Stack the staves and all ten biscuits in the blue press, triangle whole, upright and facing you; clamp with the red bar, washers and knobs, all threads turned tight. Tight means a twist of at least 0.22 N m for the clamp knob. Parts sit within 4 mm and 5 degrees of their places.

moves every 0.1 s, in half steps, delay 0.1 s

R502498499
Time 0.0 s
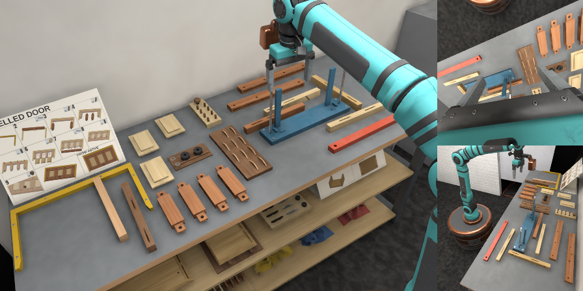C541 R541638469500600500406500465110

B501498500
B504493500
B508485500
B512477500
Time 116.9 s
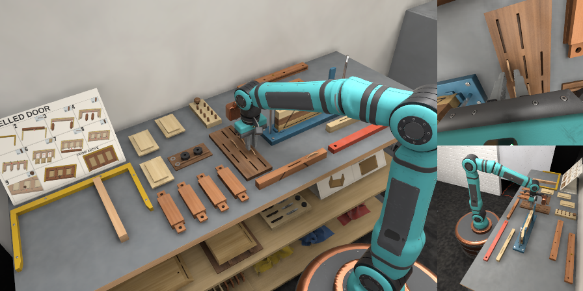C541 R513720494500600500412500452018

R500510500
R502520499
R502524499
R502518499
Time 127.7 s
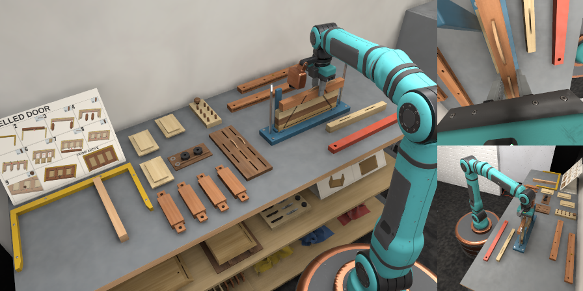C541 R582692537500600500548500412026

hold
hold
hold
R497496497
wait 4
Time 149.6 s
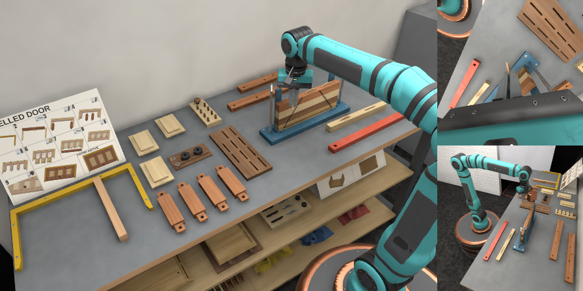C541 R553679499499600500403499523003

R635542513500540497500
R634540521502540499500
R632540531502538499500
R631542539502538499500
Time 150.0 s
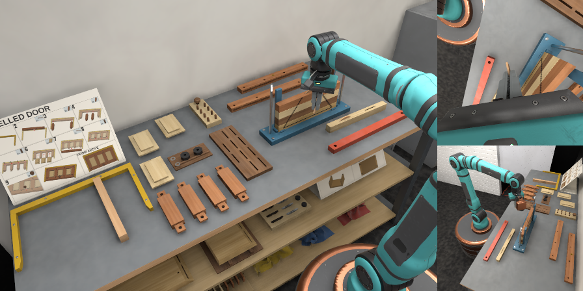C541 R574685502499600500410499543003

R628542547500538497500
R626542554500538497500
R623542564500536497500
R621542571500536497500
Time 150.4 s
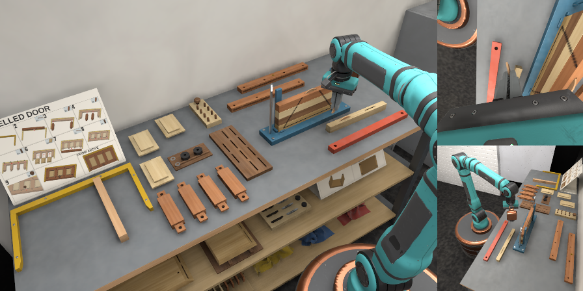C541 R593692509499600500421499561003

R619540578500536497500
R616540583500534497500
R616542586502532499500
R614544590502532499500
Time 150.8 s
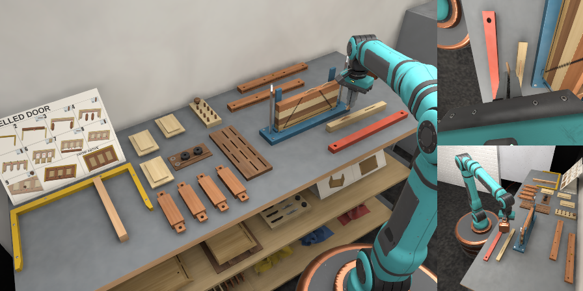C541 R611698521499600499433500575003

R614548590502530499500
R612550589502528499500
R607556585500524497500
R599560579500522497500
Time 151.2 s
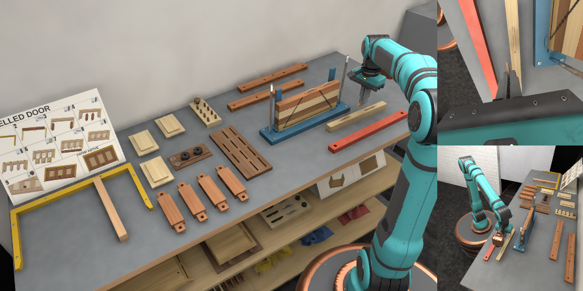C541 R629705535499600500446500584003

R578560563500518497500
R554554543502512499500
R530538524
hold
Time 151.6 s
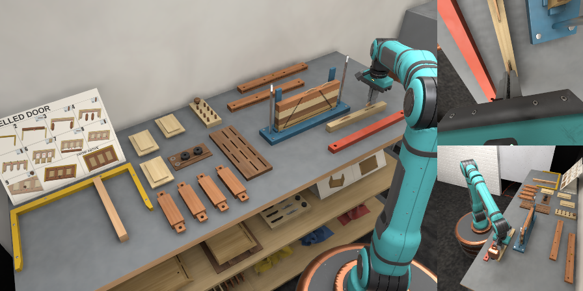C541 R641714545500600500454500589003

hold
hold
hold
hold
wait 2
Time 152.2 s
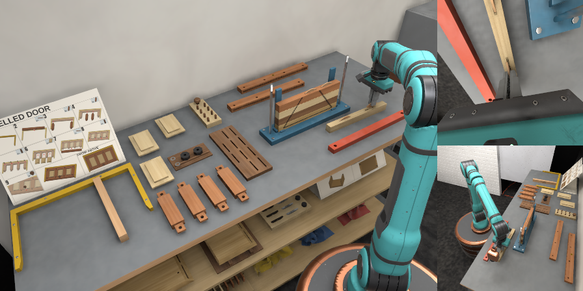C541 R642716546500600500455500589003

R495498497
hold
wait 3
R499504498
R499512498
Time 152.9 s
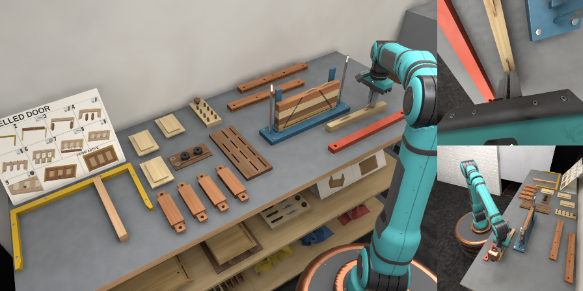C541 R641716546500600500455500589003

R499520498
R499524498
R500518497
hold
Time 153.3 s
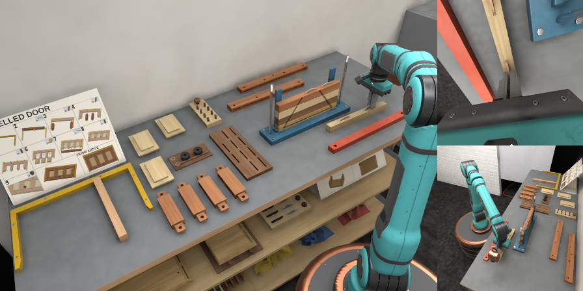C541 R641719546500600500455500589003

hold
hold
hold
R497498497500500500537
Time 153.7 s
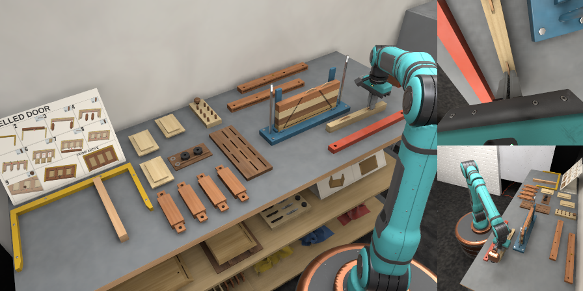C541 R641721546500600500455500589003

hold
hold
hold
R493488495
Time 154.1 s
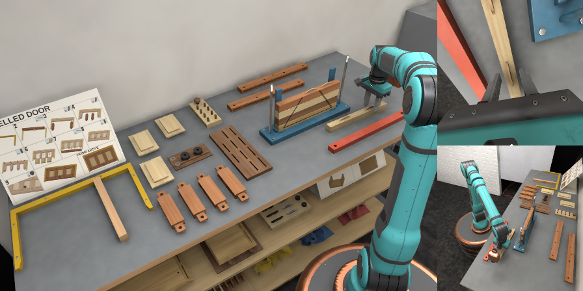C541 R641721546500600500455500589040

R485474492
R459468479
R427472462
R412488453
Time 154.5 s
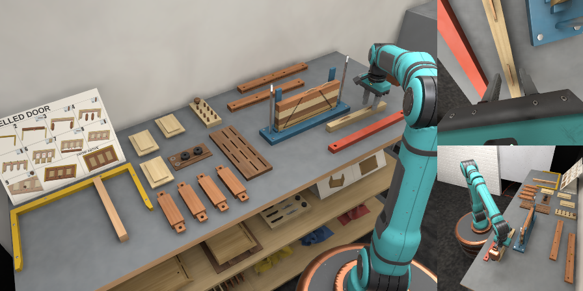C541 R638718544500600500455500589040

R419504458
R445512471
R470512483
hold
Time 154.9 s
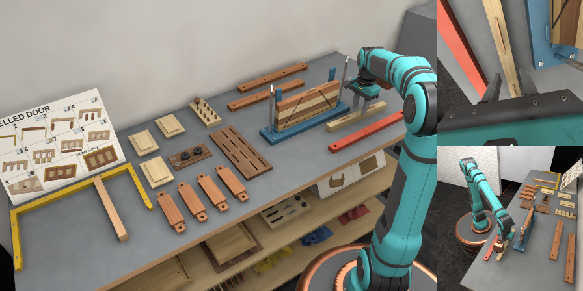C541 R627718538500600500455500589040

hold
R497498497
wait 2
R499514498
R499530498
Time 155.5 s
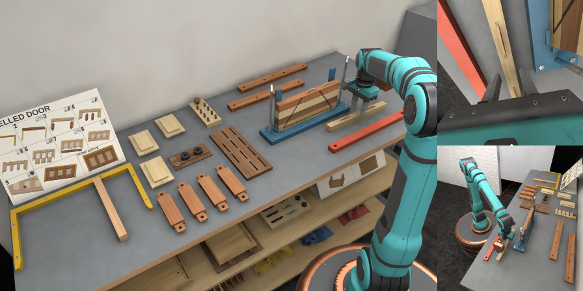C541 R626719538500600500455500589040

R499542498
R499542498
R500530497
R500520497
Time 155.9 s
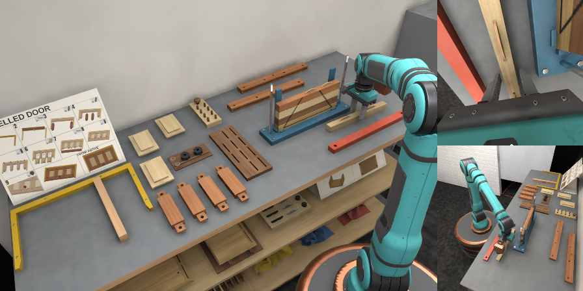C541 R625724538500600500455500589040

R500510497
hold
R499500498
R499498498500500500460
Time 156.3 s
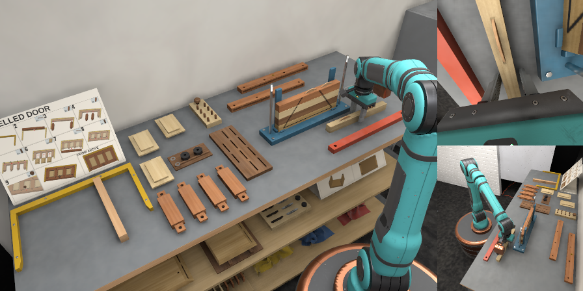C541 R626727538500600500455500589040

hold
hold
hold
R499494498
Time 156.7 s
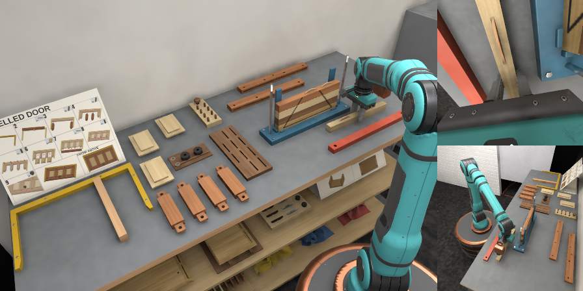C541 R626727538500600500455500589026

R499480498
R499464496
R499444483500494500500
R498432466500484500500
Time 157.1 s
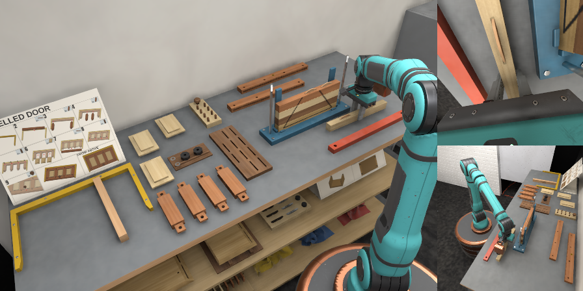C541 R626725538500600500455500589026

R495432447500470500500
R494442433500460500500
R491454430500452500500
R491460430500448500500
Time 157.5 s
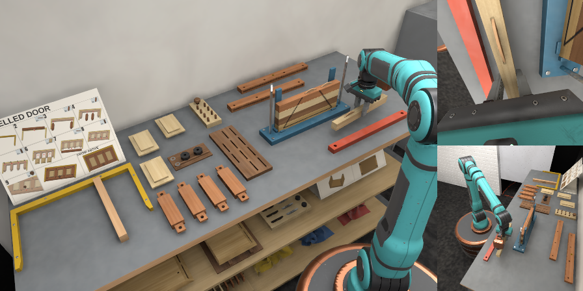C541 R625715530500600500442500581026

R489464434500446500500
R487464438500446500500
R486466442500448500500
R482466444500448500500
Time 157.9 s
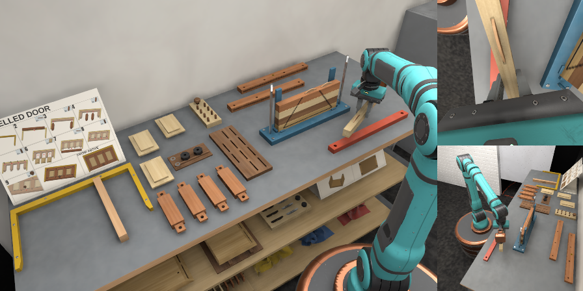C541 R623710520500600500421500561026

R482466447500448500500
R482466450500446500500
R482466453500446500500
R479466455500446500500
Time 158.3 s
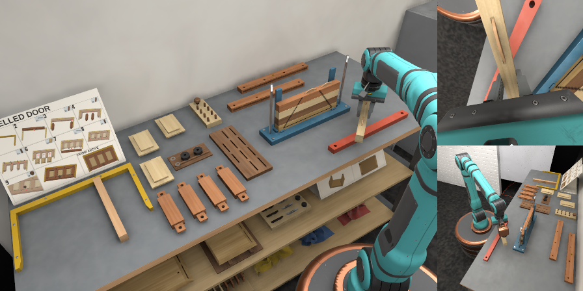C541 R621705512500600500407500536026

R477466459500446500500
R475466461500446500500
R477468462500446500500
R475468464500448500500
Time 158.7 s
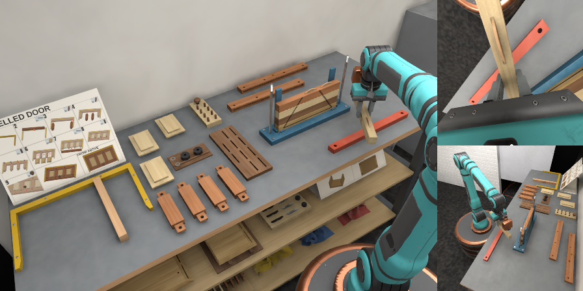C541 R617701506500600500400500507026

R472466466500448500500
R472466469500448500500
R470466473498446501500
R468466474498446501500
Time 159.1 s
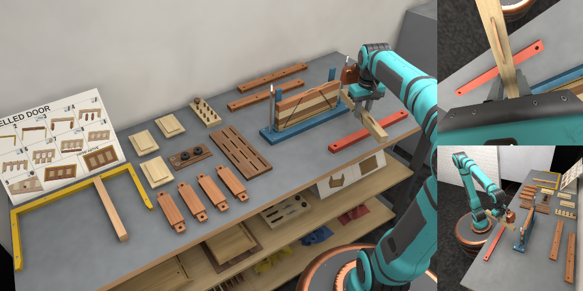C541 R613696501501600500402501478026

R465466480498446501500
R463468487501446502500
R460468492501446502500
R459470498501446502500
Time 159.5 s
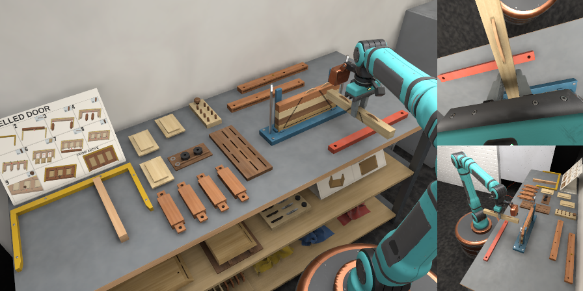C541 R608691498500600500413500450026

R458472506500448500500
R458474512500448500500
R458478519498448501500
R459480523498446501500
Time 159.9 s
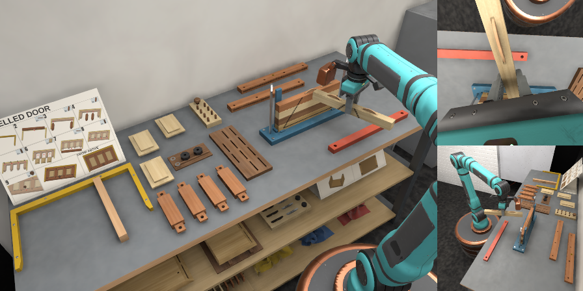C541 R601687499501600500431501428026

R462484529498446501500
R461486532500446500500
R464486535501446502500
R464490538501446502500
